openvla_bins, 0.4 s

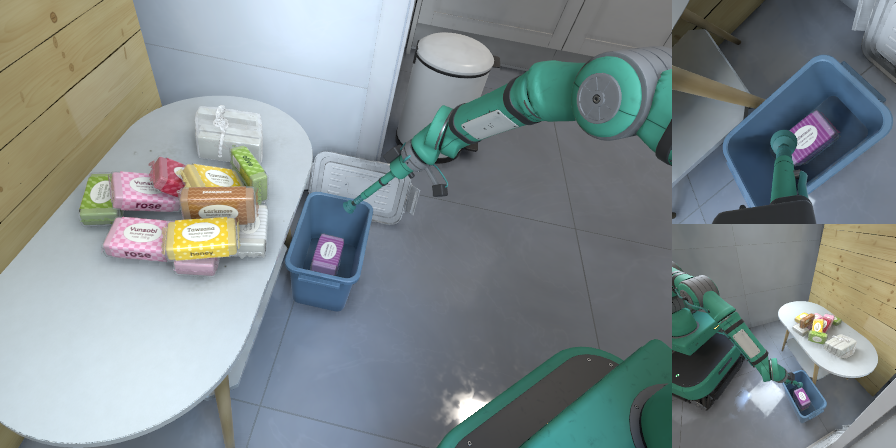R 29 -39 1134, -63 46 63, 56 -29 78, 40. Camera 1051, 11 -68 -72

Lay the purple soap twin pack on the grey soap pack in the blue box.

152 112 106 133 109 147 255
